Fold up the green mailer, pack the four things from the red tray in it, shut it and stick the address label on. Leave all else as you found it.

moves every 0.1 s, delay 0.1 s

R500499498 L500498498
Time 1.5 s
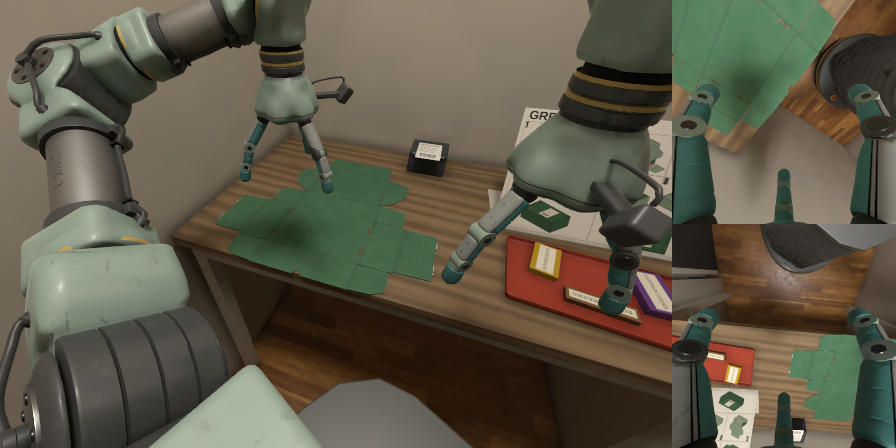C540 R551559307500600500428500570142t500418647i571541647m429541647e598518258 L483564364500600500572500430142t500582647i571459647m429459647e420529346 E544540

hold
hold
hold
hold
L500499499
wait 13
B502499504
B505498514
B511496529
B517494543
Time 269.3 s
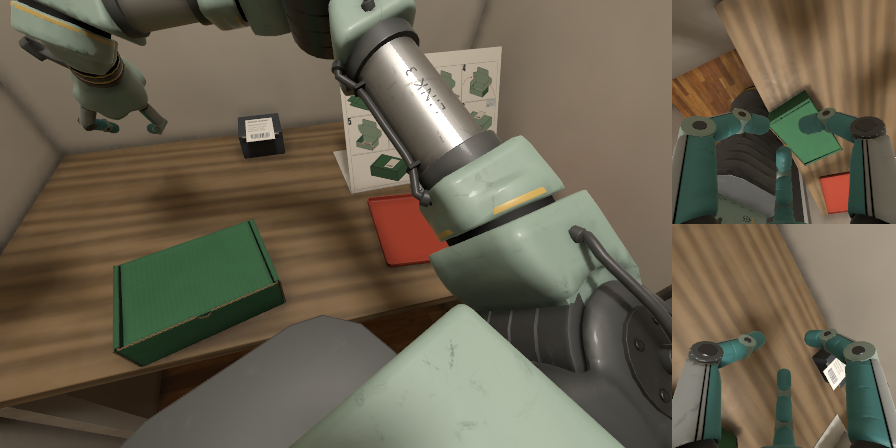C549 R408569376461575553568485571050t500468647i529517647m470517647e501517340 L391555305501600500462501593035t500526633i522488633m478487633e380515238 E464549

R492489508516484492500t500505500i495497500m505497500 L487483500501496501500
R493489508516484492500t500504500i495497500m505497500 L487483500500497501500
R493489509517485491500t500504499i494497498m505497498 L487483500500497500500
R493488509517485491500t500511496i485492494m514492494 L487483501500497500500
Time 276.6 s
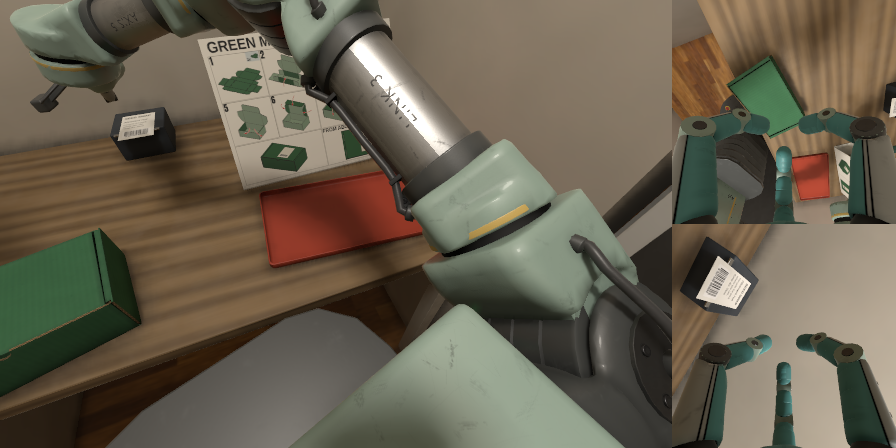C549 R392553392445536576479407529032t500476646i521512647m479512646e492514332 L367531307500600500444500583035t500526633i522488633m478487633e397501249 E464549

R502526499e498532501 L503527498e501530504
R502525500e498531501 L502526499e502531506
R502526500e498531501 L502527499e501530505
R502525500e498530500 L502525499e502529506
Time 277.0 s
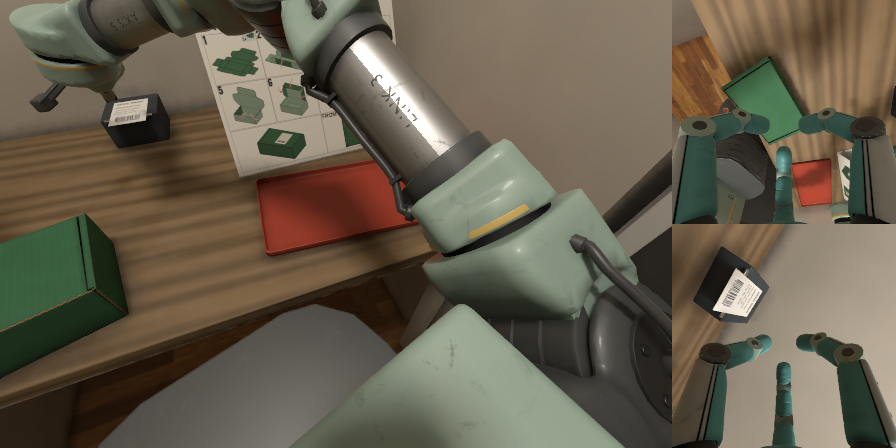C549 R392553392445536576479407529032t500476646i521512647m479512646e492514332 L367531306500600500444500583035t500526633i522488633m478487633e397501249 E464549

R502526499e497531501 L503526498e500529504
R502524499e498530500 L503524498e502529505
R501524499e498531500 L503525498e502530505
R501525499e498531500 L502527499e502531505
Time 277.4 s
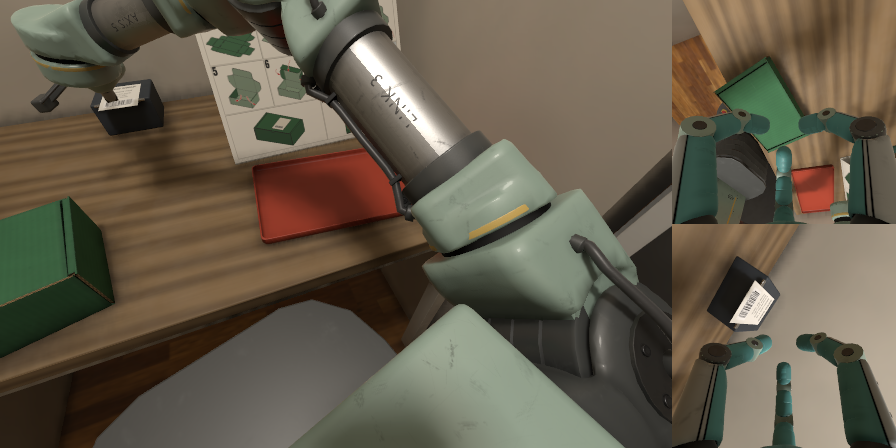C549 R392553392445536576479407529032t500476646i521512647m479512646e492514332 L367531307500600500444500583035t500526633i522488633m478487633e397501249 E464549

R501526499e497532500 L502527499e502530506
R502526499e498531501 L502527499e502530506
R502526500e498531501 L502526499e501530505
R502525500e498530501 L502525499e501529504
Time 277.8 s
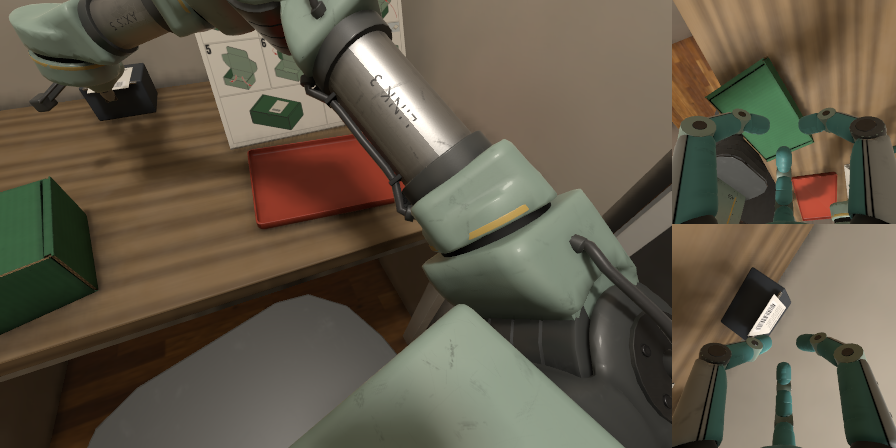C549 R392553392445536576479407529032t500476646i521512647m479512646e492514332 L367531307500600500444500583035t500526633i522488633m478487633e397501250 E464549

R502523500e498529501 L502525498e501528504
R501521499e498529500 L502523498e504528507
R501517499e498527499 L503518498e508527511
R502512499e498521499 L503512499e507521511
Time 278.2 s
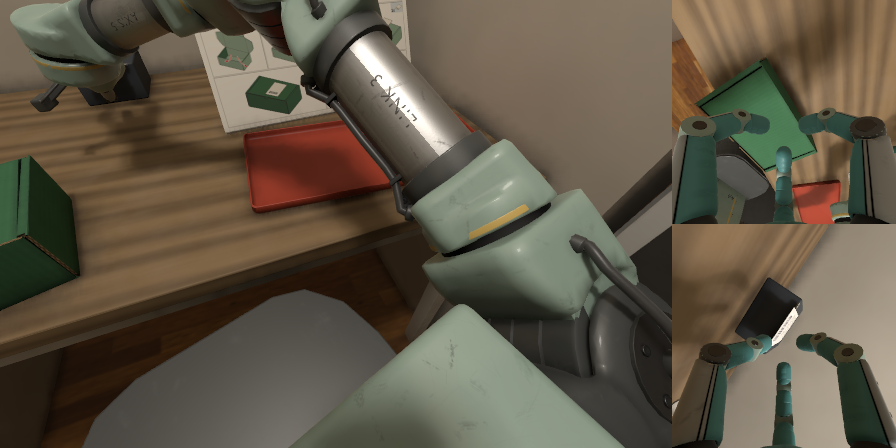C549 R392553392445536576479407529032t500476646i521512647m479512646e492514332 L366531307500600500444500583035t500526633i522488633m478487633e397501250 E464549

hold
L502502499
hold
hold
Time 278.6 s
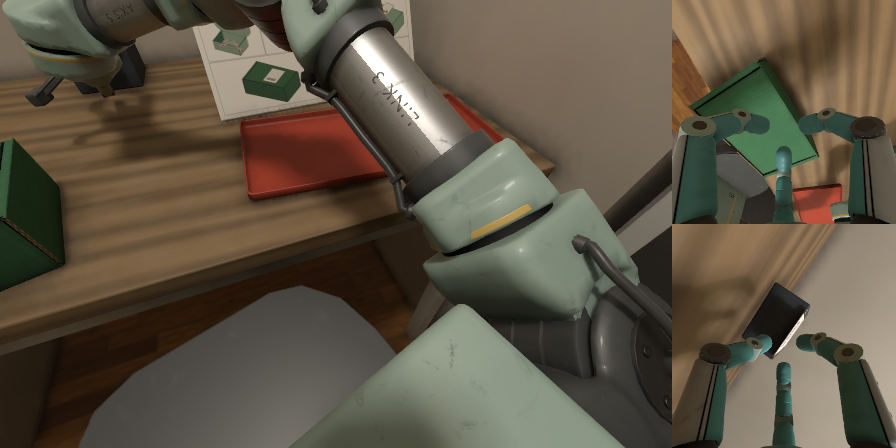C549 R392551392445535576479406529032t500476646i521512647m479512646e492513332 L367529307500600500444500583035t500526633i522488633m478487633e399500251 E464549

hold
hold
hold
E508494
E531478
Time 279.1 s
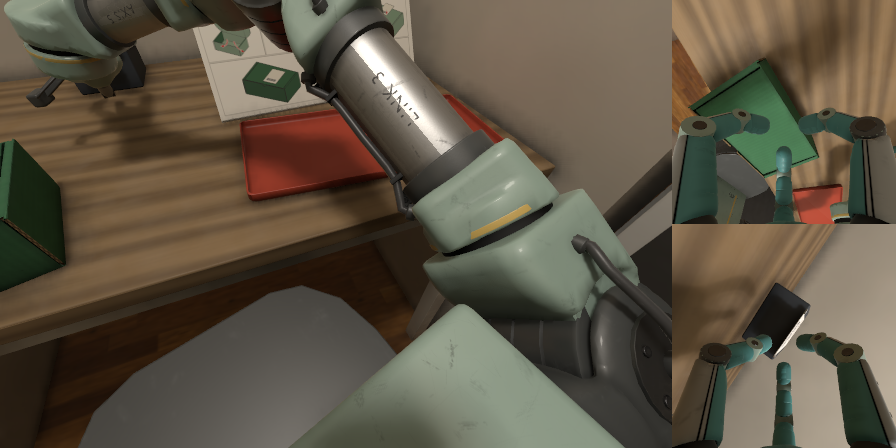C549 R392551392445536576479407529032t500476646i521512647m479512646e492513332 L367529307500600500444500583035t500526633i522488633m478487633e398501251 E464549

E564454
E597430
E619414
E625410
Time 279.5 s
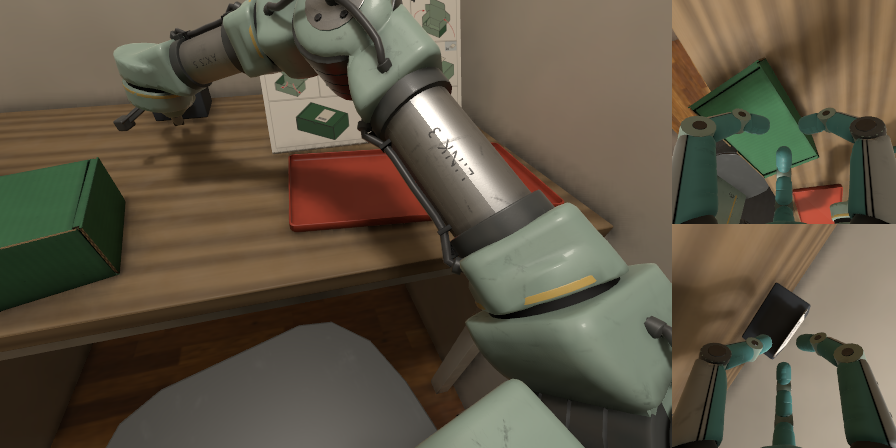C541 R426554409462536585485407532032t500476646i521512647m479512646e512516330 L384531331500600500462500592035t500526633i522488633m478487633e404503270 E476540

E612419
E583440
hold
hold
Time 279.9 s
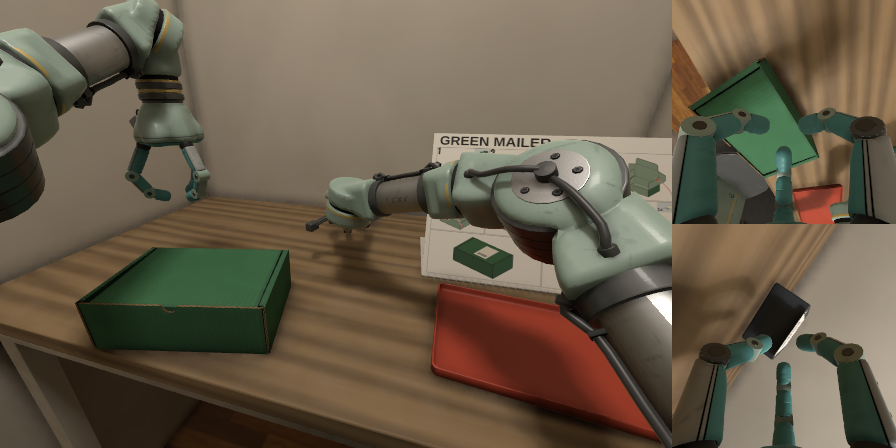C521 R517560422505536593502407535032t500476646i521512647m479512646e556522313 L443538373501600500509500600035t500526633i522488633m478487633e433509310 E503520

hold
hold
hold
hold
hold
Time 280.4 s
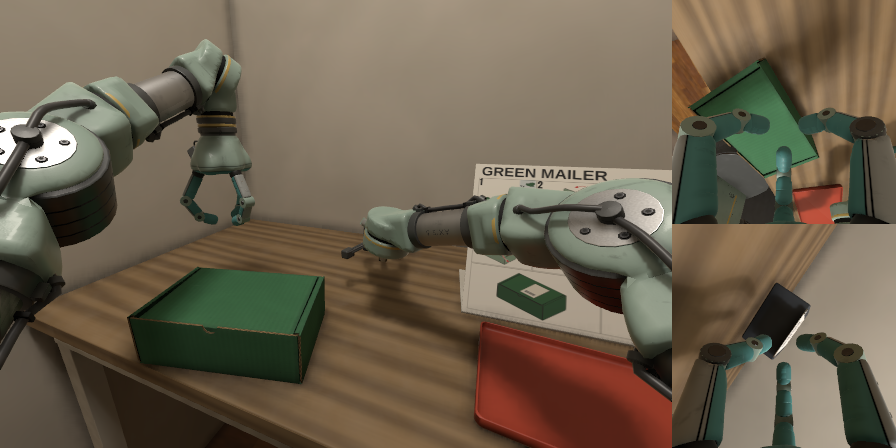C518 R531561421512536593505407535032t500476646i521512647m479512646e562523309 L454539377501600500516500599035t500526633i522488633m478487633e439511315 E507517

R502500507
R503501515
R503503521
R503503522
R502501520e488530512
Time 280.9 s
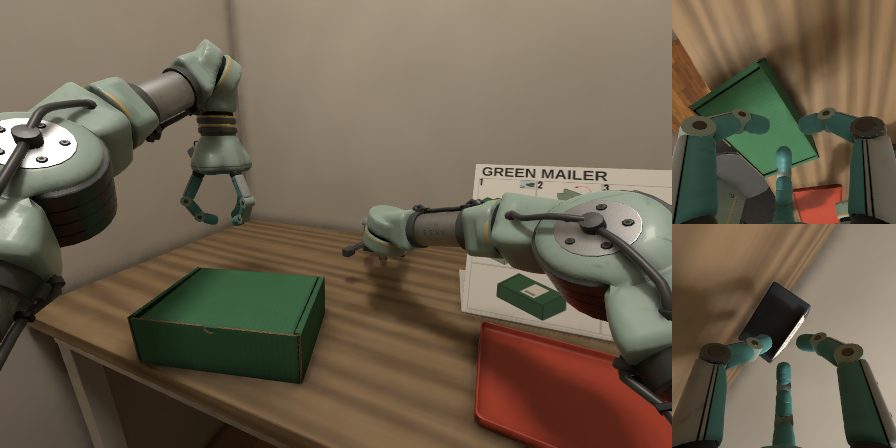C518 R532562425513536593505407535032t500476646i521512647m479512646e560527311 L454539377501600500516500599035t500526633i522488633m478487633e439511315 E507517

R503500517e489529511
R503500514e488527510
R503499512
R503498507
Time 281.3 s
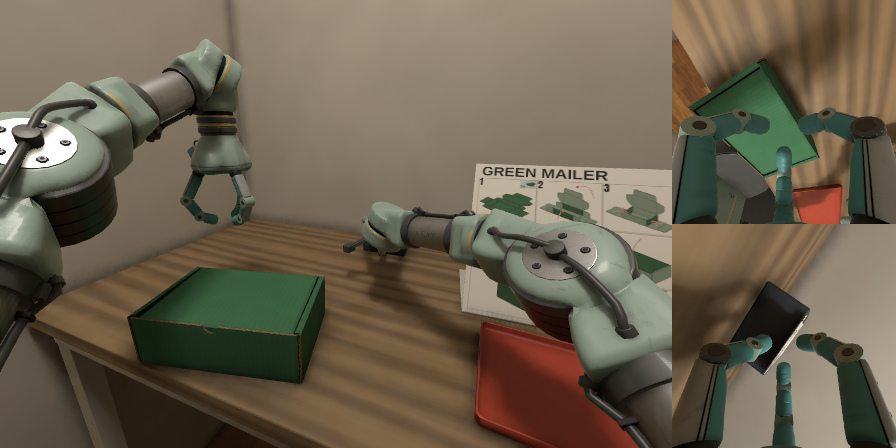C518 R532562432512536593505407536032t500476646i521512647m479512646e557535314 L454539377501600500516500599035t500526633i522488633m478487633e439510315 E507517

R502499503
R501499499500500500500
Rt500504500i496498500m503498500
Ri495497500m504498500
